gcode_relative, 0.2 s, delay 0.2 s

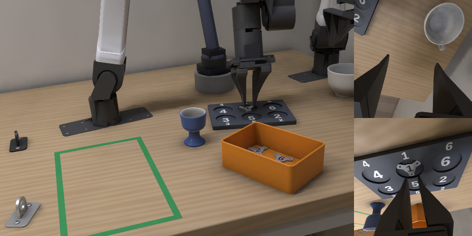R 189 -15 827, 34 -13 -93, 37 93 1, 17. L 266 169 954, -7 4 -100, -1 100 4, 75. Camera 945 -476 1178, -86 33 -40, 39 92 -7

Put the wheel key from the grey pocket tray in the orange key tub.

T1 G91 G1 X-0.8 Y-0.7 Z-4.3 A0.3 B0.1 C0.0 S17.0
